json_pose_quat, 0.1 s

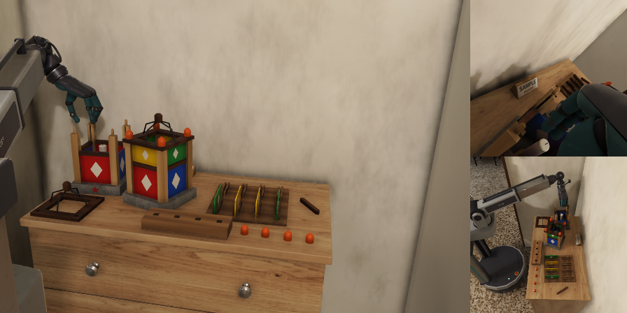R 774 -32 1156, 1 -3 -100, 5 -100 3, 36, tips 15 22 122, 21 73 123, 4 73 123, -13 73 119, -28 75 108. Base. Camera -541 -407 1492, 94 -6 -33, -5 -100 3
{"arm": {"position": [0.774, -0.032, 1.156], "rotation": [0.016, 1.000, 0.027, 0.005], "gripper": 0.036, "thumb": [0.015, 0.022, 0.122], "index": [0.021, 0.073, 0.123], "middle": [0.004, 0.073, 0.123], "ring": [-0.013, 0.073, 0.119], "little": [-0.028, 0.075, 0.108]}, "base": [0.000, 0.000, 0.000]}

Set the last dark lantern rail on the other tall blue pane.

{"arm": {"position": [0.775, -0.047, 1.178], "rotation": [0.016, 0.999, 0.033, 0.003]}}
